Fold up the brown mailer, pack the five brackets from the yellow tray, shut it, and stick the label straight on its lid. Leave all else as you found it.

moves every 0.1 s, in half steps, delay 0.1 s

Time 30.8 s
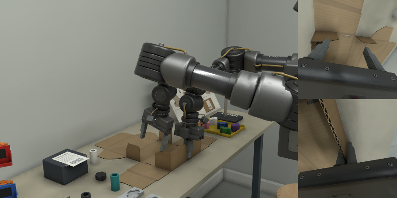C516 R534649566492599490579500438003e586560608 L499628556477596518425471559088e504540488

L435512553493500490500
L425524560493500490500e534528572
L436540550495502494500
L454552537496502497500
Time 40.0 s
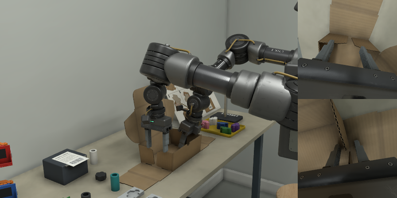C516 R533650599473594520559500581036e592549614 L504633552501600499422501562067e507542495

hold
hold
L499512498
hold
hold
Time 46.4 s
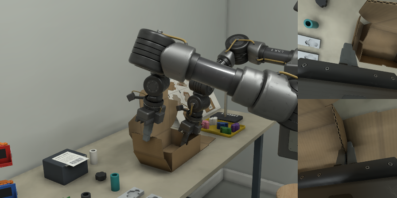C516 R533650599473594520559500581003e592549615 L496617540480597514558500581000e502530472

L539494552500502500540
L533506544500500500540
L527520536500500500537
L522532529
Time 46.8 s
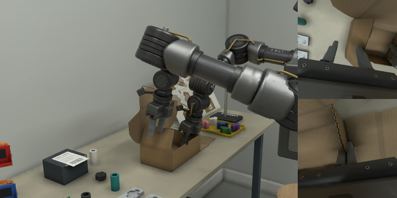C516 R533650599472594519559500581003e592549615 L503616549480597514559501581048e506529483

L515544521
L509556513
L504564507
L502568504e496538515
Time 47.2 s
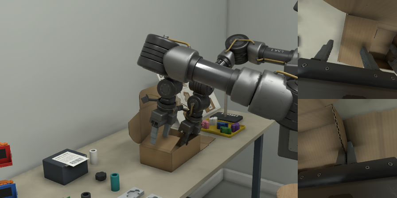C516 R533650599473594520559500581003e592549615 L506626555480597514559500581071e506535490

L499568498
L498564496500500500488
L496558491
L492552488500500500474
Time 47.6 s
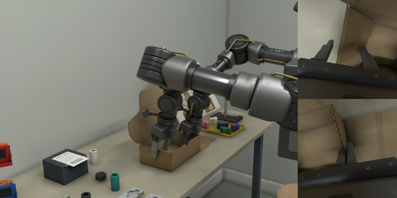C516 R533650599473594520559500581003e592549615 L506640554480597514559500581071e505544492

L491546487
L492538488
L494522492
hold
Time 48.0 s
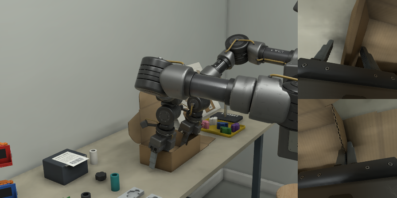C516 R533650599473594520559500581003e592549615 L505649552481597515559500581064e504551491

L499500498
L501500497498500501464
hold
L495500494
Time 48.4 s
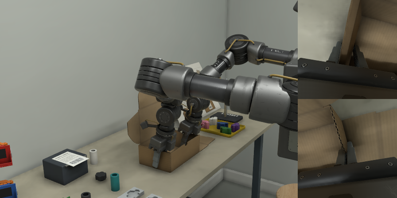C516 R533650598473594520559500581003e592549614 L505649553481597515559499581029e504551491

L497502495498500501500
L500504500
L501512502
L501524502
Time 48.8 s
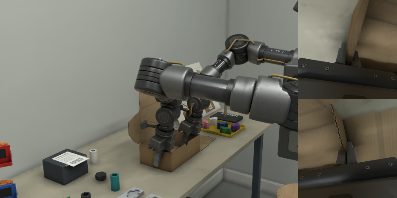C516 R533650599473594520559500581003e592549614 L504649552480597514559500581010e503551491

L501530502
L500532500
L500526500
L500528500
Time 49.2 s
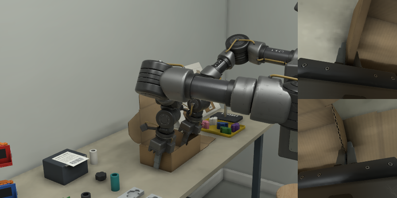C516 R533650599473594520559500581003e592549614 L504651552480597515559500581010e503553491

hold
hold
L500516500
R498500501500500500532 L500504500500500500495
L500502500500500500495
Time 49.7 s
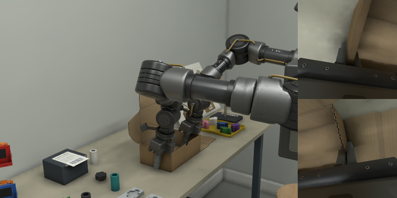C516 R533650599473594520559500581003e592549615 L504651552480597515559500581010e503553491

L500502500498500501495
hold
hold
hold
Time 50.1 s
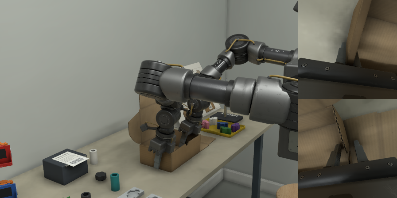C516 R533650599473594520559500581035e592549615 L504651552480597515559500581009e503553491

hold
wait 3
R504480496
R512456492
R520432486e517440503
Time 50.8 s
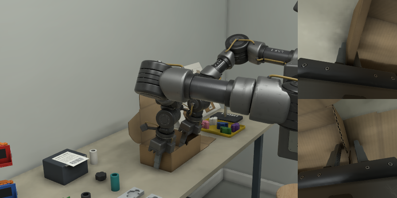C516 R533649598473594520559500581035e593548615 L504651552480597515559500581009e503553491

R526420485499500498500e520430499
R530410492
R537412511497500495500
R545438554494500492500
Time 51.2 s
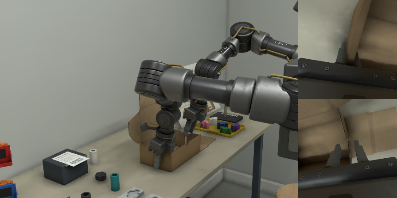C516 R538633596473594520559500581035e597535615 L504651552480597515559500581009e503553491

R550466591492500488466 L500502500502500499500
R559492609493500490500 L499500503508500494500
R565504608495500494500e582500562 L498500501516500487500
R570514599 L500500500521500483500
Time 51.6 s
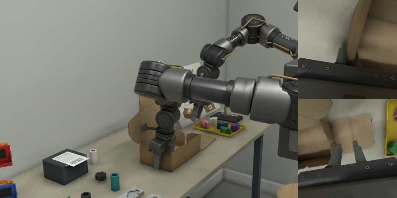C516 R549624612479596515559500581022e612529627 L504651552482597517559497581009e502553489

R570520595 L498500496521500483500
R554536571 L499500498513498489500
R535550547e534548532
R515556521e511554521
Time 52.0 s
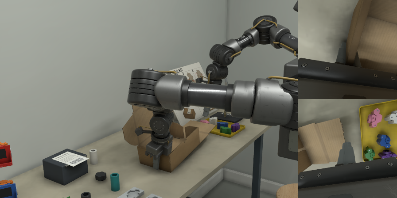C516 R561627629480597514559500581000e628533638 L504651551491595528558482579009e498556478

R504552504
R499532498
hold
hold
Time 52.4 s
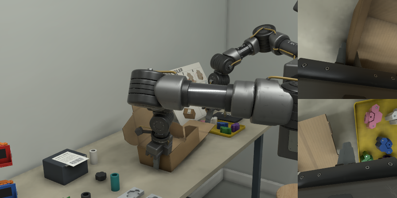C516 R564638633480597514559500581000e629541641 L504651552491595529557481580009e498556478

hold
hold
hold
R499498498 L502502499
hold
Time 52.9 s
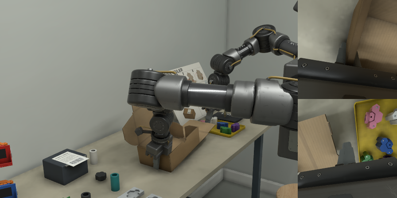C516 R564638633480597514559500581000e629542641 L504651552491595529557481580009e498556478

hold
hold
R488498486
R479494472 L500504500
R475490468499500498500 L500504500496502502500
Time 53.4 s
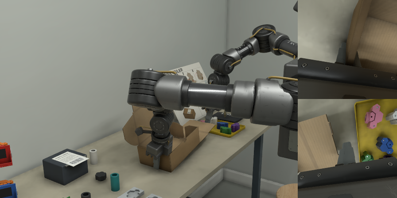C516 R564638633480597514559500581000e628541640 L504651552491595529557481580009e498557478

R480484474 L500504500492502506500
R478476473 L502504504487500509500e516482541
R477468471 L503504505487502509500
R478460469 L504504507488502508500
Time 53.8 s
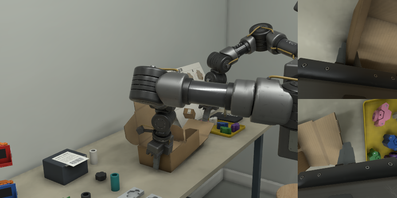C516 R559635627481597515559500581000e623539637 L504651551486596522558490581009e500554484

R474454466 L503504505488502508500
R466448454
R457444446e460458460
R450450436e451460451
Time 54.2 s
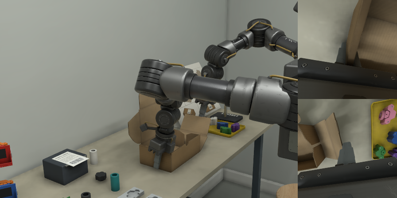C516 R554625620481597514559500581000e618533633 L504651552480597514558500581009e503552491

R448460432500500500540
R450474436500500500540
R455484442500500500540
R461496448500500500540
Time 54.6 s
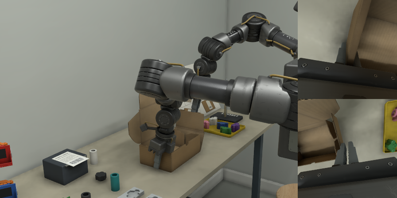C516 R545617608481597514559500581007e608527622 L504651552481597515559500581009e503552491

R466506454500500500540
R471518465501500502527
R477532471
R483548479498500501500
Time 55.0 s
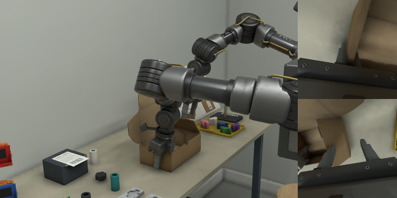C516 R537617597481597515559499581070e600528615 L504651552481597515559499581009e503552491

R489556487 L501504502498500501500
R495564494
R498568496e483540497
R501568502
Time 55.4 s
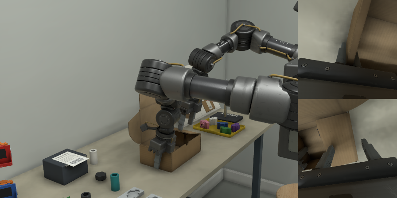C516 R535628593480597514559500581070e595536613 L504651552481597515559500581009e503552491

R503564505500500500488
R506558508
R507552510500500500474
R509544513
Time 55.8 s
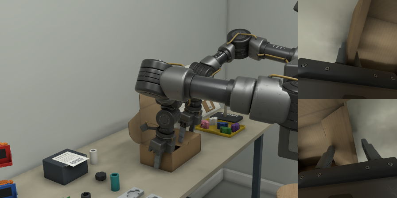C516 R535641594480597514559501581067e593544614 L505651552481597515559500581009e503552491

R509538513
R507524510
hold
hold
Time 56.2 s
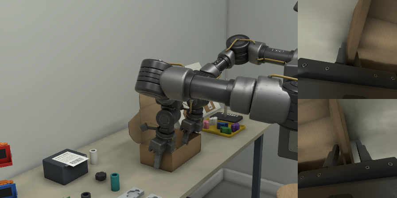C516 R536649596480597514559501581045e593550616 L505651552481597515559500581009e503552491

R501502502502500499464
hold
hold
hold
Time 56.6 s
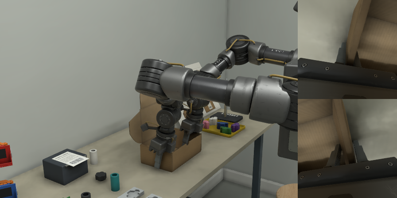C516 R536649595479597513559502581029e593550616 L505651552481597515559500581009e504552492

hold
hold
R497506499
R497514499
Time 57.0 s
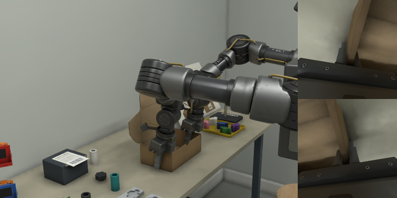C516 R537649596480597514559500581010e594550616 L505651552481597515559500581009e504552492

R497526499
R496532497
R497530499
R497526499
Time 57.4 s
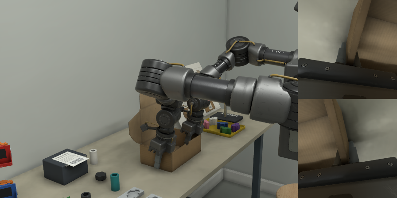C516 R537651596480597515559500581010e593552616 L505651552481597514559500581009e504552492

R497528499
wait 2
R497516499
R497504499
R497502499
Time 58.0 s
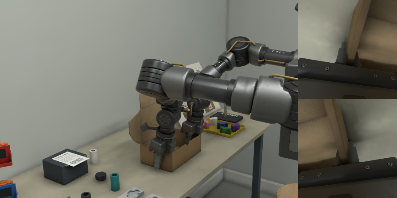C516 R537651596480597514559500581010e593552616 L505651552481597514559500581009e504553492

hold
hold
R497502499499500498534 L497504499500500500535
hold
hold
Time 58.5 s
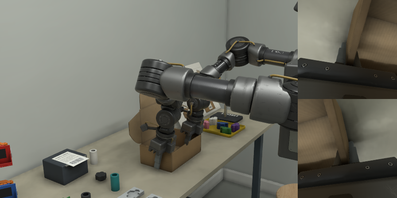C516 R537651596480597514559500581010e593552616 L505651552481597514559500581009e503552491

L499504503
hold
hold
R498490501 L501492502
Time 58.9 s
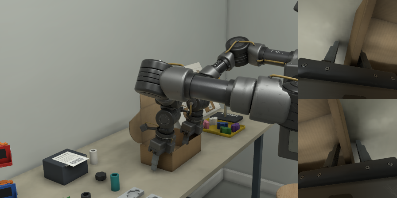C516 R537651596481597514559500581043e593552616 L504651551481597514559500581044e503552491

R497468499e503468496 L501470502
R500438500 L498442501
R501414497 L500420500
R510410506503510501530 L493412486
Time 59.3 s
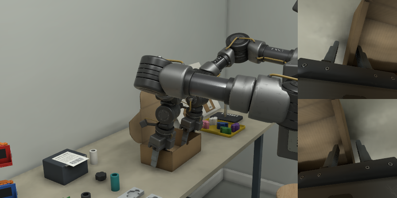C516 R536647596481597514559500581044e594546616 L504647552481597514559500581044e504548490

R523420520504526500500 L479418459
R546446537507550501500 L463434436
R568478555512574501500e516472505 L452452419
R585500567513590500500e512476501 L452466414
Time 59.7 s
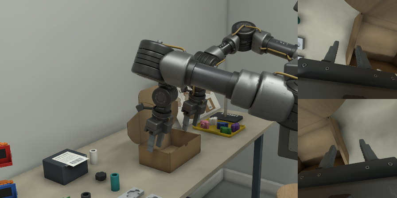C516 R542629600483596520573499568068e598535617 L500628544480597515559500581044e502537480

R591508571514596502500e509472496 L458474425
R593508570514596502500e508480498 L470480445
R593508570514596502500e508480498 L479484463
R591508566513594500500e512494510 L487492479
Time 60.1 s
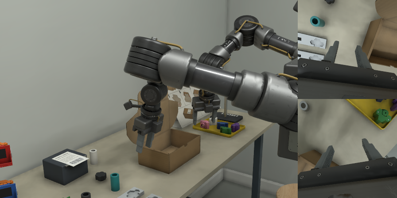C516 R560629614501594535600496508074e601530617 L492622529481597515559499581044e499534462

R587508562513590500500e518508522
R579516554512572501500e517506521 L499500498
R562524543507542501500e519504520 L500500500
R545524531502518499500e517510521
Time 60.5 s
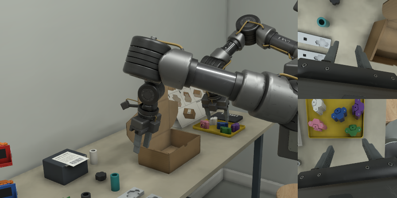C516 R578631627523590536585499448074e604530621 L490621526481597515559500581044e499533459

R531524522
R518516513500500500500
R508508507
hold
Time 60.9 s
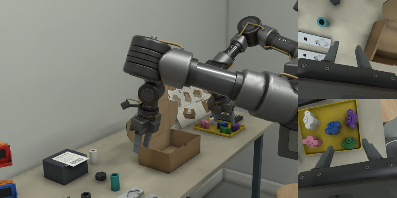C516 R585636633526590535581500441074e608532625 L490621526481597514559500581044e499533459

hold
hold
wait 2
L501498502
hold
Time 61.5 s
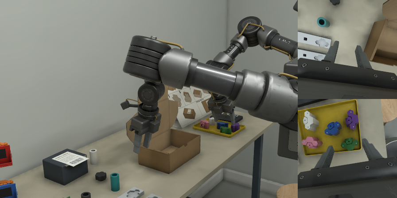C516 R585636633526590535581500441074e608532625 L490621526481597514559500581044e499533459

hold
hold
R502514499
R504530498
R504542498
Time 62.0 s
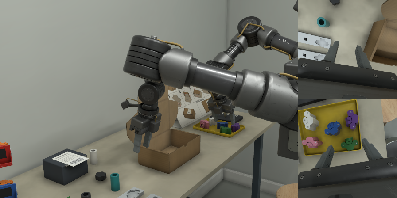C516 R585636633526590535581500441074e608533625 L490621526481597514559500581044e499533459

R504544498
R503536501
R503522501
R502510499
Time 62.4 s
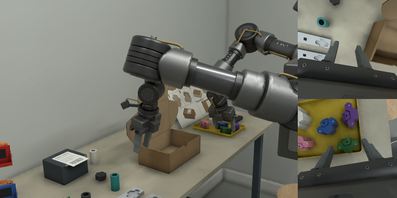C516 R586646633526590535581500441074e606539626 L490621526481597514559500581044e499533459

hold
hold
R500500500500500500460
R500500500500500500460
R500500500500500500460
